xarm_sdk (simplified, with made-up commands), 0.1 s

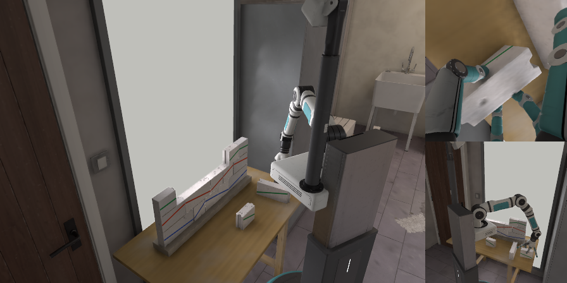R 545 -160 79, -16 23 -96, 82 57 0, 45, tips 0 -31 146, 107 -34 134, 16 25 146, -16 25 145, -107 -34 135. Base. Camera -742 904 1141, 81 -37 -45, -43 -90 -3
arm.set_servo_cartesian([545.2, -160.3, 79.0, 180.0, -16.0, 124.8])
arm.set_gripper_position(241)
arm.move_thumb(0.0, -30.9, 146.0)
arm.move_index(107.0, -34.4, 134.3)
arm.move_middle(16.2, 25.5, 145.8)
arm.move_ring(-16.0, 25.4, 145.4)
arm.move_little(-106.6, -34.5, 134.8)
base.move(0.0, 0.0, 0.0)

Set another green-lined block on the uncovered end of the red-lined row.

arm.set_servo_cartesian([545.2, -160.7, 80.1, 179.9, -15.9, 124.9])
arm.set_gripper_position(159)
arm.move_thumb(0.0, -1.9, 130.0)
arm.move_index(101.0, -32.4, 139.3)
arm.move_middle(4.0, 3.6, 133.9)
arm.move_ring(-5.0, 3.4, 134.4)
arm.move_little(-100.6, -32.5, 139.8)
base.move(-0.2, 0.1, 0.0)
